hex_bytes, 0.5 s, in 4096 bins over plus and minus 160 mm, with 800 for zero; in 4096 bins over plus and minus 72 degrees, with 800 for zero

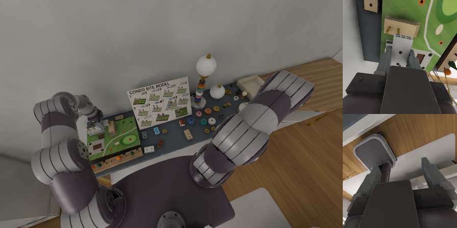R 299 735 245, 0 100 1, 100 0 9, 94. L -453 740 420, 1 100 1, 34 1 -94, 35. Base. Camera 874, 0 83 55, 100 0 0

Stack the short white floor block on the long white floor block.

7FE7F67FC8008008000004376FE80A7FB800801FFB800800800
